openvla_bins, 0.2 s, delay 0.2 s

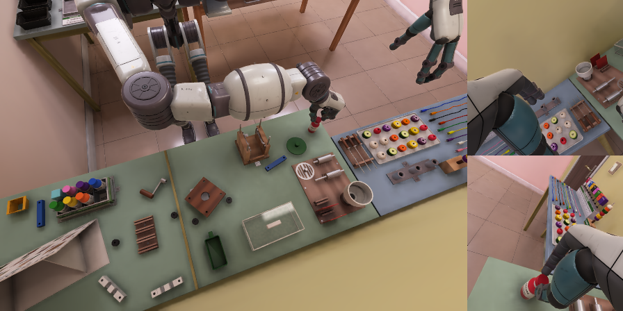R 334 -147 815, -1 42 91, 100 -7 4, 8, tips 22 38 154, 23 79 155, 9 56 79. L 523 -283 622, 0 42 91, -27 -87 41, 119, tips 22 14 152, 30 -130 154, 6 -130 154. Base. Camera 767, 0 -42 -91

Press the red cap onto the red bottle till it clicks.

128 128 128 128 128 128 0 128 128 128 128 128 128 128 128 128 128 128 128 128 128 128 255 128 128 128 128 128 128 128 128 128 128 128 128
